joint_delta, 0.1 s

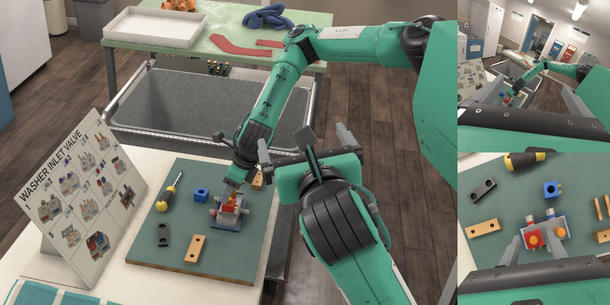R joints 52 60 -83 113 43 -74 -87, 512 -342 118, 26 -17 -95, -53 -85 0, 49. L joints 44 22 -6 109 -66 86 -19, 518 123 596, -14 -99 -7, -97 12 21, 110. Torso joints 860. Base. Camera 786 742 1028, -20 -80 -57, -98 22 4

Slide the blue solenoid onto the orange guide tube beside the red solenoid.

R490474540477510399705500 L500500500499500500499500 B500500500
